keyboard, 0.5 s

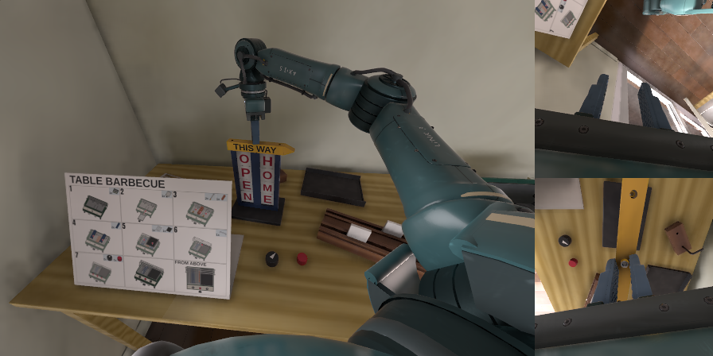R -36 227 507, 1 100 0, -14 0 99, 16. L -389 80 16, -1 100 1, 33 1 -94, 40. Base. Head -29 37. Camera 1292, 0 60 80, 100 0 0

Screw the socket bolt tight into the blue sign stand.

R> k1 q59
